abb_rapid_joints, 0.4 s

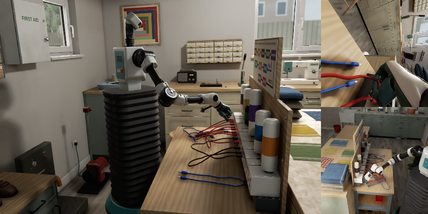R joints -8 46 93 35 -38 -42, 441 -531 72, 28 -55 -78, 81 57 -11, 0, tips 18 38 104, 19 53 105, 7 44 65, -10 42 58, -22 41 53. Torso joints 425. Base. Camera -931 -1746 593, 54 81 -22, 83 -56 -4
MoveAbsJ [-8.0,46.2,92.8,34.6,-38.5,-42.0], vmax, fine, tool0;
g_MoveTo 0.0;
Set_thumb [18.1,37.7,104.1];
Set_index [19.3,53.2,105.3];
Set_middle [6.5,44.4,65.2];
Set_ring [-9.9,41.7,58.3];
Set_little [-21.6,40.7,53.0];
Set_torso [425.0];
Set_base [0.0,0.0,0.0];

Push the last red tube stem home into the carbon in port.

MoveAbsJ [-8.6,46.9,93.4,34.2,-38.4,-40.9], vmax, fine, tool0;
Set_thumb [18.9,51.7,98.7];
Set_index [21.1,42.4,100.4];
Set_middle [6.5,44.3,66.7];
Set_ring [-9.9,41.6,59.5];
Set_little [-21.5,40.4,53.7];
Set_base [0.3,-0.3,0.0];
